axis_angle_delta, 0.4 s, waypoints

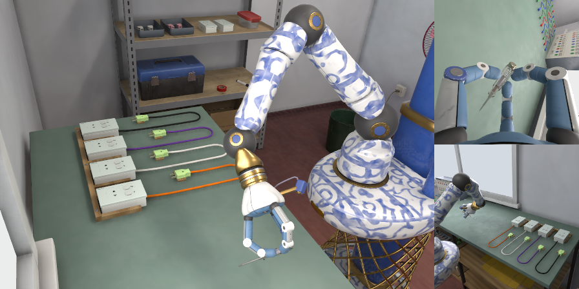R 482 226 99, -1 83 -56, 80 34 49, 17, tips 0 -18 133, 13 8 131, -13 8 131. Base. Camera 832 635 686, -36 -76 -54, -92 40 5

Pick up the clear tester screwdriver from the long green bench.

position: 4.7 5.8 2.2; rotation: 0.69 0.68 -0.26 38.7; gripper: 1.5; thumb: 0.0 0.1 -0.1; index: 0.0 -0.1 0.0; middle: 0.0 -0.1 -0.1
base: 0.0 0.0 0.0
